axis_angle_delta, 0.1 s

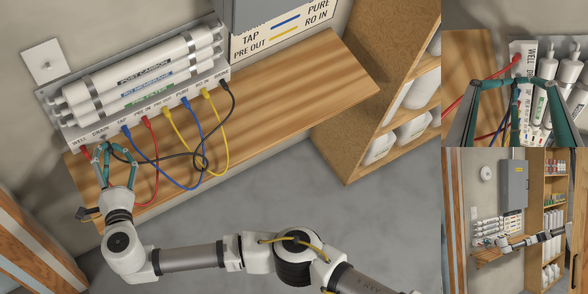R 865 162 875, 93 -25 -27, 11 -52 85, 9, tips 0 -9 198, 9 6 198, -11 7 200. Base. Camera 234 211 2092, 37 -21 -90, -49 -87 0

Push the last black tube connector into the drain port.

position: 0.3 -0.1 0.0; gripper: 0.0; thumb: 0.0 0.6 -0.2; index: -1.0 -0.6 -0.4; middle: 1.2 -0.8 -0.6
